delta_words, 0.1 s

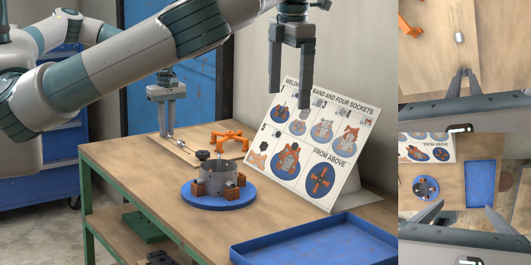R 197 388 1410, 0 100 0, 35 0 -94, 128. L -109 721 2147, 0 100 0, -87 0 -50, 20. Camera 751, 0 32 95, 100 0 0

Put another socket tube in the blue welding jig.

R right 0 tipaway 0 L up 22 near 2 tipaway 0 close 20
